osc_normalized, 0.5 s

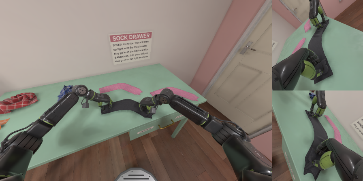R 482 -62 202, -1 -1 -100, 58 82 -2, 21, tips 15 27 125, 21 63 124, 4 63 125, -12 63 122, -28 64 109. L 512 213 201, 1 0 -100, -39 92 0, 21, tips 14 -27 124, 21 -63 125, 4 -63 125, -12 -62 122, -28 -65 109. Base. Head 0 42. Camera 107 1 737, 74 0 -67, 0 -100 0

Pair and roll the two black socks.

[-0.019, -0.025, -0.003, 0.000, 0.000, 0.000, 0.23, 0.000, -0.034, -0.002, -0.006, 0.015, 0.003, 0.000, 0.034, 0.002, 0.000, 0.031, 0.000, 0.000, 0.039, 0.000, -0.012, 0.030, -0.001, 0.000, 0.000, 0.000, 0.36, 0.008, -0.007, -0.001, 0.001, -0.029, 0.004, 0.000, -0.041, -0.001, 0.000, -0.041, 0.000, 0.000, -0.037, 0.000, 0.000, 0.000, 0.000, 0.000, 0.000]
